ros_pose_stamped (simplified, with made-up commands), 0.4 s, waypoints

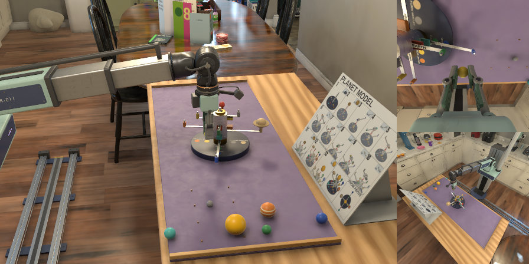R 791 -96 137, 0 -1 -100, 0 -100 1, 21. Camera 594 -1371 819, 12 88 -47, 99 -14 -2
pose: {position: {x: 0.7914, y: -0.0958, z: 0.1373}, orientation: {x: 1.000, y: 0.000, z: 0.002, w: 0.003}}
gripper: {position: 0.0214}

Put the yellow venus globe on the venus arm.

pose: {position: {x: 0.7821, y: 0.0079, z: 0.1693}, orientation: {x: 1.000, y: 0.000, z: 0.001, w: 0.001}}
gripper: {position: 0.0003}
